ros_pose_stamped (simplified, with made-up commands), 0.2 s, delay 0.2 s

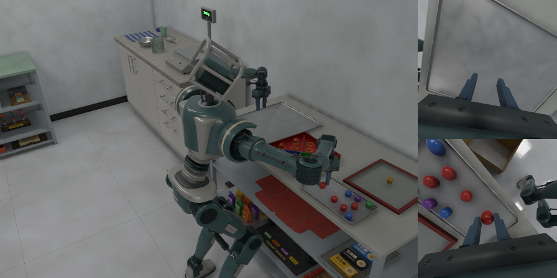R 375 -377 71, 1 -1 -100, -88 48 -1, 28. L 519 280 132, 1 0 -100, 98 20 1, 43. Base. Camera -672 -1299 1118, 40 76 -52, 87 -49 -5
right_pose: {position: {x: 0.3748, y: -0.3770, z: 0.0707}, orientation: {x: 0.511, y: -0.859, z: 0.007, w: 0.001}}
right_gripper: {position: 0.0280}
left_pose: {position: {x: 0.5193, y: 0.2804, z: 0.1321}, orientation: {x: 0.631, y: 0.776, z: 0.001, w: 0.004}}
left_gripper: {position: 0.0427}
base: {forward: 0.0000, left: 0.0000, turn_left: 0.000}

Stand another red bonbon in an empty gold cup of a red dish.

right_pose: {position: {x: 0.4202, y: -0.3134, z: 0.0897}, orientation: {x: 0.438, y: -0.899, z: 0.007, w: 0.002}}
right_gripper: {position: 0.0255}
left_pose: {position: {x: 0.5194, y: 0.2805, z: 0.1320}, orientation: {x: 0.631, y: 0.776, z: 0.001, w: 0.004}}
base: {forward: 0.0000, left: 0.0001, turn_left: 0.000}
